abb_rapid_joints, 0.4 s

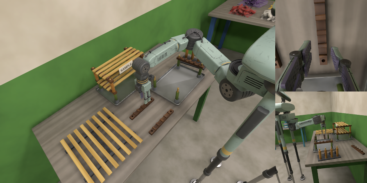R joints 22 101 -88 114 101 -88 -2, 590 258 850, 0 -1 -100, 100 6 -1, 39. Torso joints 615. Base. Camera 99 607 1552, 58 -36 -73, -61 -78 -10
MoveAbsJ [22.3,101.0,-87.6,113.8,101.3,-88.1,-1.8], vmax, fine, tool0;
g_MoveTo 39.2;
Set_torso [614.6];
Set_base [0.0,0.0,0.0];

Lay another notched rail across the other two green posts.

MoveAbsJ [18.3,99.8,-89.4,111.4,99.5,-87.2,-4.6], vmax, fine, tool0;
Set_base [-0.2,-0.1,0.0];
